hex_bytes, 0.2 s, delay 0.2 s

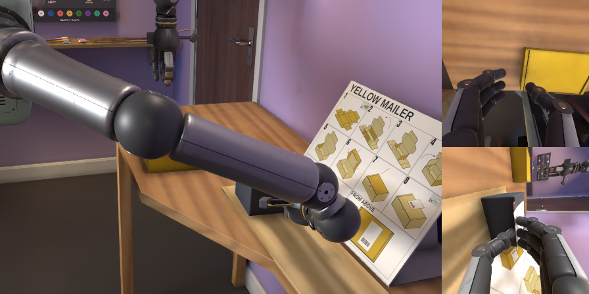R 155 481 949, -25 25 93, -6 -97 25, 0, tips 0 -7 144, 23 10 147, 0 9 146, -23 10 147. L -143 383 1440, 0 100 0, 28 0 -96, 35, tips 0 27 145, 23 -25 146, 0 -26 146, -23 -26 146. Base. Camera 1386, 2 38 92, 100 -5 0

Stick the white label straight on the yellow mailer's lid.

8048D37FB800800800FFB800800800800800800800800800800800800800800800800800800B8D800800800800800800800800800800800800800800800
